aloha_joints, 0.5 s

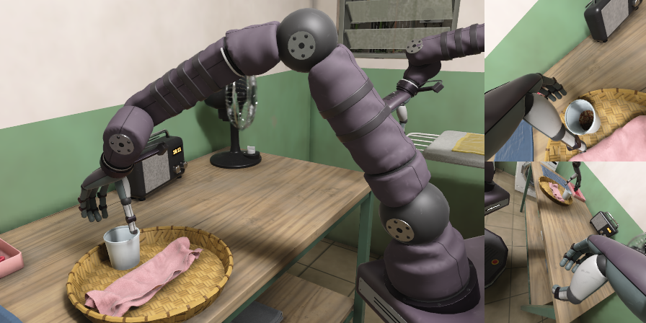R joints 28 20 52 102 -1 56 -65, 519 -101 992, 0 0 -100, 7 100 0, 40, tips 15 14 140, 21 69 141, 4 69 140, -13 70 136, -27 73 121. L joints 26 11 -30 91 17 29 -37, 390 708 936, 0 0 -100, -84 -55 0, 101, tips 15 16 140, 21 -100 141, 4 -100 141, -13 -100 136, -27 -102 121. Torso joints 443. Camera -461 670 1339, 90 -28 -32, -30 -95 -3
[0.456, 0.200, -0.515, 1.595, 0.300, 0.500, -0.638, 0.88, 0.015, 0.016, 0.140, 0.021, -0.100, 0.141, 0.004, -0.100, 0.141, -0.013, -0.100, 0.136, -0.027, -0.102, 0.121, 0.492, 0.355, 0.901, 1.787, -0.022, 0.985, -1.143, 0.35, 0.015, 0.014, 0.140, 0.021, 0.069, 0.141, 0.004, 0.069, 0.140, -0.013, 0.070, 0.136, -0.027, 0.073, 0.121, 0.443]

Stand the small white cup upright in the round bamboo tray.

[0.676, 0.280, -0.481, 1.234, 0.416, 0.814, -0.759, 0.88, 0.016, 0.016, 0.140, 0.021, -0.100, 0.141, 0.004, -0.100, 0.141, -0.012, -0.100, 0.136, -0.027, -0.102, 0.121, 0.492, 0.355, 0.901, 1.787, -0.022, 0.985, -1.143, 0.35, 0.015, 0.013, 0.140, 0.021, 0.070, 0.140, 0.004, 0.069, 0.140, -0.012, 0.071, 0.136, -0.027, 0.072, 0.121, 0.443]
